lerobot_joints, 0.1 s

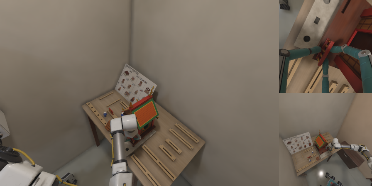R joints 18 61 -32 114 54 -79 59, 517 -385 123, 22 5 -97, 91 -38 18, 24, tips 0 -18 199, 16 9 200, -16 9 200. Torso joints 509. Base. Camera 69 -596 1037, 67 27 -69, 44 -90 7
{"j1.pos": 17.9, "j2.pos": 60.6, "j3.pos": -32.4, "j4.pos": 113.7, "j5.pos": 54.4, "j6.pos": -79.1, "j7.pos": 58.5, "grip.pos": 13, "thumb_x.pos": 0.0, "thumb_y.pos": -18.3, "thumb_z.pos": 199.4, "index_x.pos": 15.5, "index_y.pos": 9.3, "index_z.pos": 199.6, "middle_x.pos": -15.8, "middle_y.pos": 9.1, "middle_z.pos": 199.6, "t1.pos": 509.1, "forward.pos": 0.0, "left.pos": 0.0, "turn_left.pos": 0.0}

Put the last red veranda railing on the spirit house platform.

{"j1.pos": 18.5, "j2.pos": 61.5, "j3.pos": -31.7, "j4.pos": 114.8, "j5.pos": 55.6, "j6.pos": -80.2, "j7.pos": 58.9, "grip.pos": 14, "thumb_x.pos": 0.0, "thumb_y.pos": -18.2, "thumb_z.pos": 199.4, "index_x.pos": 15.7, "index_y.pos": 9.3, "index_z.pos": 199.6, "middle_x.pos": -16.0, "middle_y.pos": 9.0, "middle_z.pos": 199.6, "t1.pos": 509.1, "forward.pos": 0.0, "left.pos": 0.0, "turn_left.pos": 0.0}
